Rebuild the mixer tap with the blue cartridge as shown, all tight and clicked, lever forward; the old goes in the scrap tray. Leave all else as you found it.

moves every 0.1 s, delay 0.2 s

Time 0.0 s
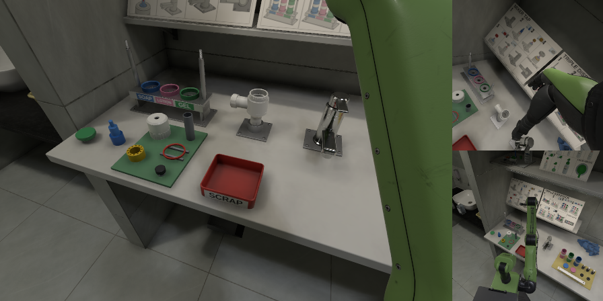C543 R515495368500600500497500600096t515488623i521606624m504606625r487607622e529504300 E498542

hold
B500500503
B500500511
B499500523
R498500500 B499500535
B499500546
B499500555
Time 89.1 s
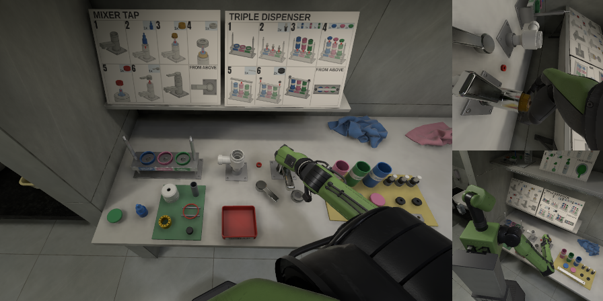C553 R559673372541563565416499554028t515517625i515577625m506543574r490540566e593618266 E475553

R500497506486546520500
R501498505491540518500t500505500i501496500
R502498503495526512500i501495500
R502498501498513506500t500505500i500495500
Rt500505500i500495500
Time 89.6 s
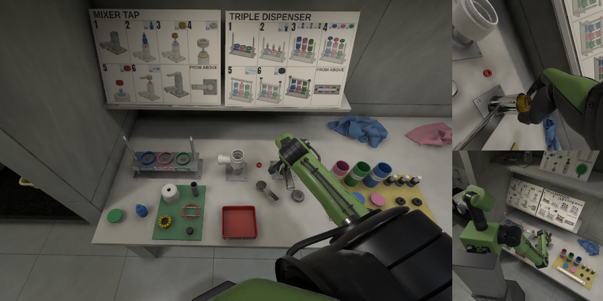C553 R559673372544589511477500597025t515519625i515575625m506543574r490540566e579627277 E475553

Rt500502499i500497499
R500500499500497498500t500508498i501491498m500500498r500500498
R500500499501492496500t501516496i502483496m500500497r500500497
R499501497504477489500t502520494i503478494m500500497
R499501495508462482500m500500497r500500497
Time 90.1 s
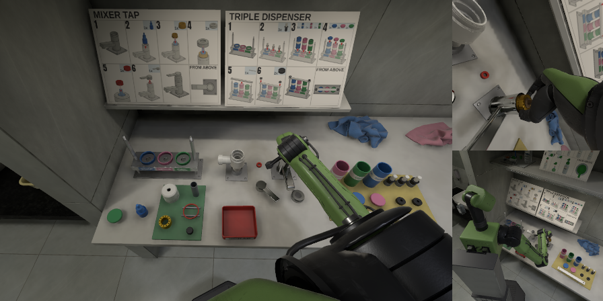C553 R559673372543590508481500598019t515524624i515572625m507543573r490540565e577627279 E475553

R500502493513452479500t502522494i503478494m500500497r500500497
R501504493517451480500t501521494i502478494m500500497
R502505494520453483500m500500497r500500497
R503506494521458487500t501520494i502479494m500500497
R503504495518469491500t501510498i502490498m500500499r500500499
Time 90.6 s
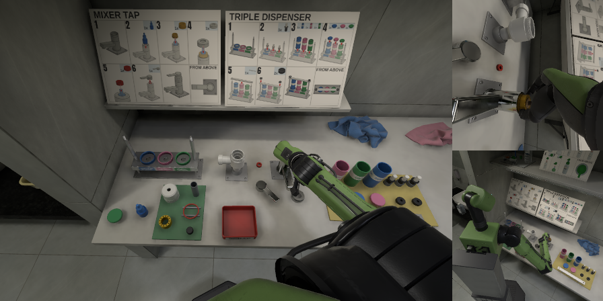C553 R559673372545567559421499561017t516525624i516571625m507543568r490541560e589621269 E475553

R502502497511483495500t501500500i501500500m500500502r500500502
R500501499505493498500t501498500i501502500
Rt501497500i501503500
R500500499t500497500i500504500
Rt500497500
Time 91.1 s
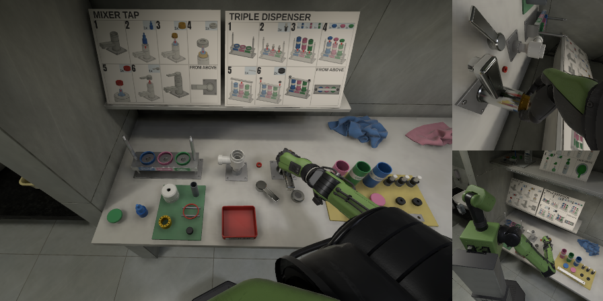C553 R559673371524547585404500527021t515522624i516573625m507543569r490541561e596616264 E475553

Rt500497500i500501500m500500501r500500501
Rt500497500i499500500m500500503r500500503
R500500500499501501500i500501500m500500504r500500504
R500500501497504501500i499501500
R499499502493509502500m500500502r500500502
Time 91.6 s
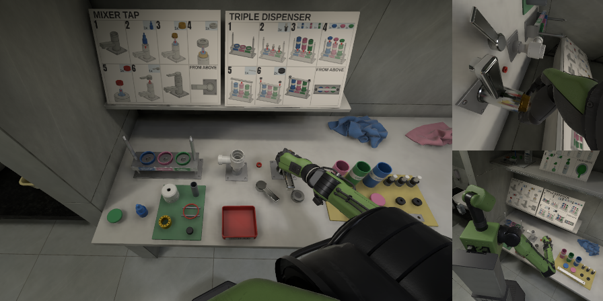C553 R559673371524547585404500527026t516518624i516576625m507543571r490540563e596616264 E475553

R496497504487521506500
R496496504482533510500m500500501r500500501
R497495504480541514500
R498496505482544516500
R499497506485546519500
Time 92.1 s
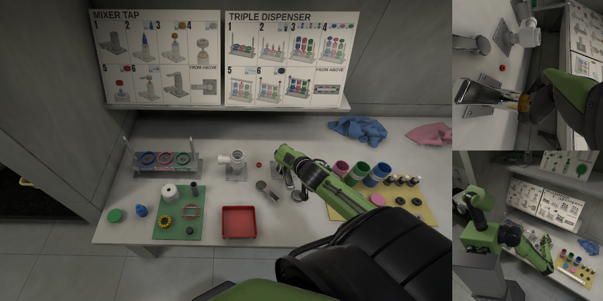C553 R559673372544566561419499559028t515518624i515577625m507543574r490540566e593619266 E475553

R500497506488545520500
R502497505492540518500
R502498503496532515500t499503500i500497500
R502499501498521510500t499505500i500495500
R502499500499511505500
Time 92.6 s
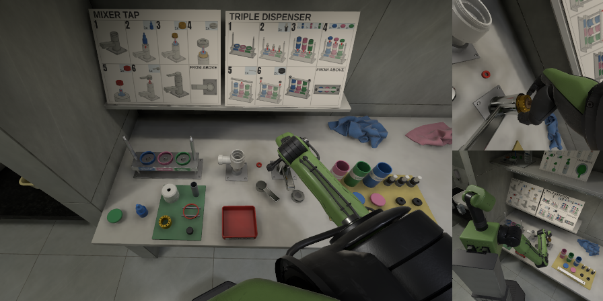C553 R559673372542590507484500599028t515518624i515577625m507543574r490541566e578627278 E475553

R502499500500504502500t500504500i500495500
R501500500500501500500t500503500i500501500
R500500499500497498500t500503500i500501500
R500500499500492496500t501506499i501492498m500500499r500500499
R499500497503475489500t501514497i502482496m500500497r500500497
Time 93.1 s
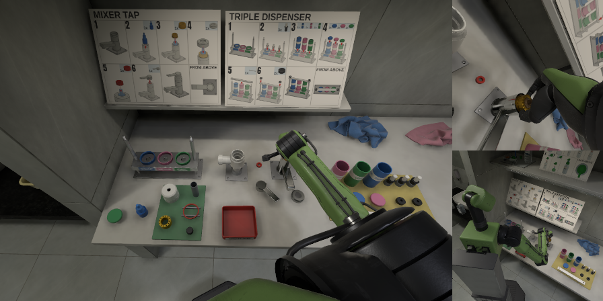C553 R559673372536593501499500600021t515523624i515574626m507543574r490541566e576627281 E475553

R498501496506458480500t502520494i503476493
R499503493511448475500i503478494m500500497r500500497
R500503492516446476500t502521494i503478494m500500497r500500497
R501504493520449480500t501521494m500500497
R502505494521454485500m500500497r500500497
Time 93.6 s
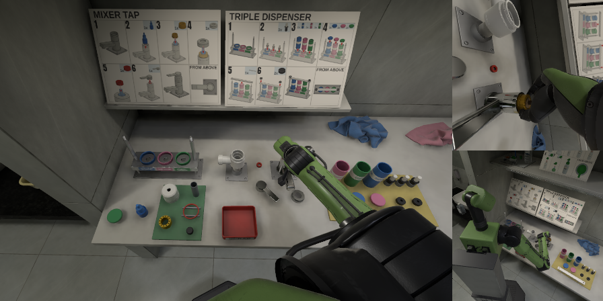C553 R560673372551577539440499580017t516525624i515571625m507543570r490541562e584625273 E475553

R503505495519464489500t501512497i501488497m500500499r500500499
R503503496514478494500t501501500i500499500m500500502r500500501
R501502498508489497500t501499500i500502500r500500502
R500500499503496499500t501498500i500503500
Rt501497500i501503500
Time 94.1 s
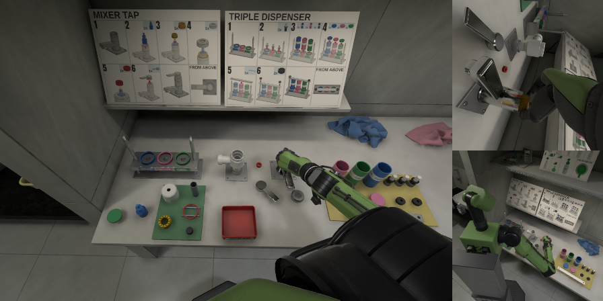C553 R559673371525549584404500529019t515524624i515572625m507543569r490541560e596616264 E475553

Ri500503500
R500500500t500498500i500501500
R500500500498502501500t500497500m500500502r500500502
R499499501495507502500t500497500i500501500m500500503r500500503
R498498503490516504500t500497500m500500503r500500504
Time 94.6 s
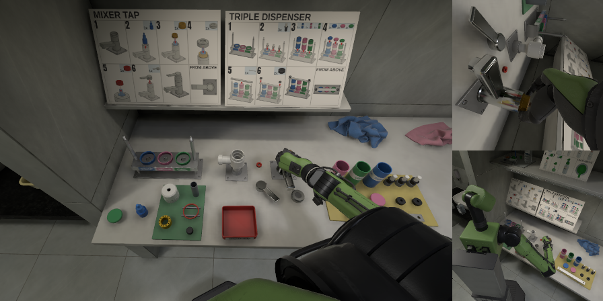C553 R559673371524547585404500527024t515521624i515576625m507543570r490541561e596616264 E475553

R496497505484528508500m500500502
R496496504481538512500
R497495505481545516500m500500501
R499496506482549520500
R501497506486551523500
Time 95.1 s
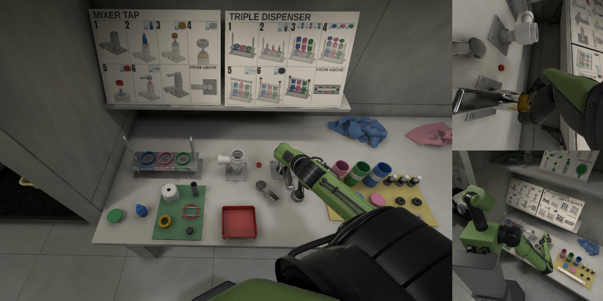C553 R559673372547570553426499567028t515517624i515577625m507543573r490541566e591620267 E475553

R502497505490551524500
R503497504495546522500
R504498503499538518500t500504500i500497500
R504499501500525511500t500505500i500496500
R502499500500513505500i500496500
